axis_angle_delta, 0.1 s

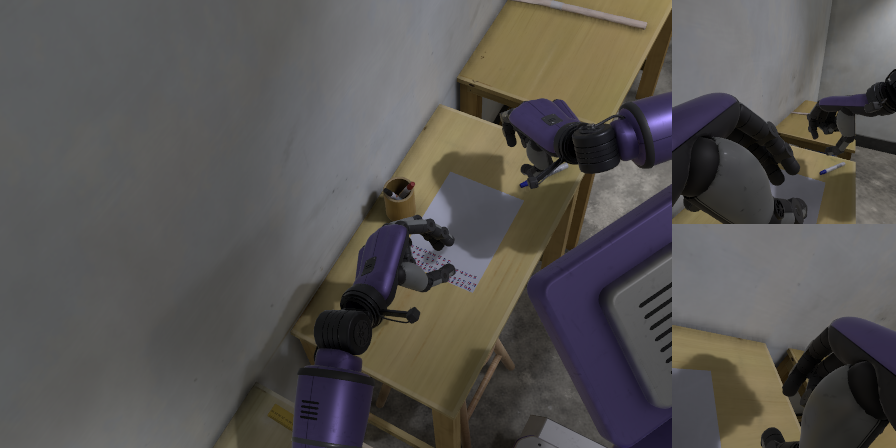R 596 -638 825, 22 -9 -97, 78 -59 23, 30, tips 27 40 206, 29 116 198, 11 76 130, -17 71 115, -37 68 104. L 598 -245 942, -42 -60 -68, -61 74 -27, 34, tips 26 -52 218, 42 -112 219, 10 -112 219, -18 -70 115, -37 -68 104. Camera 194 469 2432, 37 -39 -85, -85 -51 -14

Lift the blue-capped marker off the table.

right position: -1.6 -1.4 -1.3; rotation: -0.34 0.85 -0.41 1.7; gripper: 2.5; thumb: 0.1 0.3 -0.4; index: 0.1 -0.6 0.0; middle: 0.0 0.0 0.0; ring: 0.0 0.0 0.0; little: 0.0 0.0 -0.1
left position: 0.0 0.0 0.0; rotation: 0.32 -0.65 0.69 0.1; gripper: 3.4; thumb: 0.0 0.0 0.0; index: 0.1 -0.1 0.1; ring: 0.0 0.0 0.0; little: 0.1 0.0 0.0
